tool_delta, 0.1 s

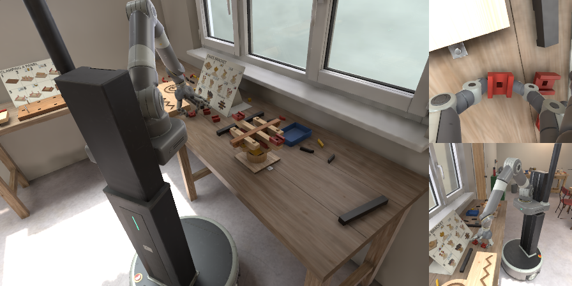R -224 721 1352, 15 99 4, 96 -16 22, 36, tips 0 -32 175, 30 115 165, 0 28 177, -30 115 165. Base. Camera 754, -7 58 81, 99 11 0

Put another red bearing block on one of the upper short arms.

R499503485500500500486t500518494i500492505m500474491r500492505
